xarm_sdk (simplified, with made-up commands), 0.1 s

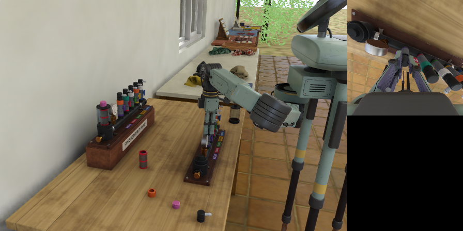R 542 1 939, 0 0 -100, 24 -97 0, 13. Base. Camera 559 1189 1459, 10 -93 -36, -99 -12 2
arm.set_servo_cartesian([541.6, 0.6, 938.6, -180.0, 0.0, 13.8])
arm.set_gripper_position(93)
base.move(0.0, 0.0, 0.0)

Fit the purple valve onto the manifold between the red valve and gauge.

arm.set_servo_cartesian([541.5, 0.7, 938.5, -179.9, 0.1, 13.7])
arm.set_gripper_position(200)
base.move(0.0, 0.2, 0.0)
